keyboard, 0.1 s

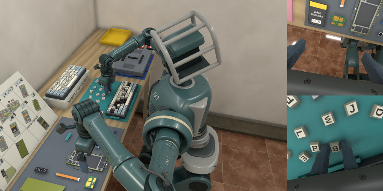R -174 875 1092, 0 100 0, 42 0 91, 24. L -149 682 495, 0 100 0, 22 0 98, 110. Base. Camera 887, 3 64 77, 100 -4 0

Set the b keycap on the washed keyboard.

R> x7
